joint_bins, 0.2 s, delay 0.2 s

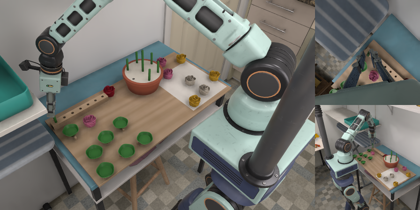R joints -19 56 19 80 -16 34 -17, 569 356 887, 13 20 -97, 84 -54 0, 20. Torso joints 428. Base. Camera -146 531 1586, 50 -49 -72, -67 -74 3

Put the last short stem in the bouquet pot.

128 128 128 128 128 128 128 1 128 128 128 128
